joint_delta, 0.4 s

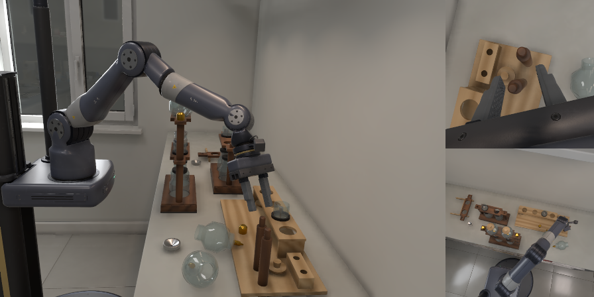R joints 29 55 53 -20 49 -139, 629 -387 1032, 23 -42 -87, -87 -49 1, 44. Torso joints 574. Base. Camera 438 -1151 1399, 11 95 -28, 99 -10 5

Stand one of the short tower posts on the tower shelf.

R515520474501496492500 B500500500
